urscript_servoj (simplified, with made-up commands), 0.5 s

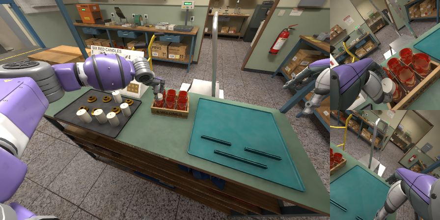R joints 119 66 -79 115 -106 82 -130, 497 -253 307, 0 0 -100, 100 0 0, 96, tips 15 -12 123, 21 106 124, 4 106 125, -13 107 122. L joints 102 51 -92 96 54 -58 56, 591 218 122, 1 -1 -100, -100 0 -1, 40, tips 15 -18 124, 24 -73 125, 6 -73 125, -10 -42 56. Torso joints 477. Base. Camera 139 26 509, 66 23 -72, 32 -95 0
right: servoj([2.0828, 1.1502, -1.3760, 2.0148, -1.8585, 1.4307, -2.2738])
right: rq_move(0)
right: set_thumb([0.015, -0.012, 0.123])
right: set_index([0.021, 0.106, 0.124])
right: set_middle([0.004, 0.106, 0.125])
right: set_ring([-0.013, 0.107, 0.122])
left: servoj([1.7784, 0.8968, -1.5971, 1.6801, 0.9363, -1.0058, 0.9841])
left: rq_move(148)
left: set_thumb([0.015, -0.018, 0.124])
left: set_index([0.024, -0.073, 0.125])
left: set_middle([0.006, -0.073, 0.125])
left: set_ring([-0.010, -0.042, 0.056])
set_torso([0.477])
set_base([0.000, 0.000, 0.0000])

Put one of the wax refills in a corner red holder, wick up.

left: rq_move(103)
left: set_thumb([0.015, -0.010, 0.124])
left: set_index([0.024, -0.083, 0.125])
left: set_middle([0.006, -0.083, 0.125])
left: set_ring([-0.010, -0.041, 0.060])
set_base([0.000, 0.000, 0.0002])
